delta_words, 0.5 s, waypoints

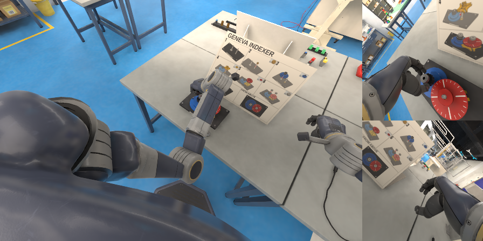R 516 526 260, 23 94 27, 39 -34 86, 43, tips 15 18 124, 24 76 125, 6 76 125, -10 40 66, -22 39 60. L 101 575 478, 1 100 0, 40 -1 -92, 32, tips 15 -23 124, 24 -70 125, 7 -71 125, -10 -40 66, -21 -39 60. Camera 662, 0 87 50, 100 0 0

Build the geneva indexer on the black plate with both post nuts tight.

R right 0 close 1t500501500i500499500m500500500r500500500l500500500 L right 1 up 1 away 1 ccw 55 tipleft 1 open 1t499499500i500500500m500500500r500500500l499500500
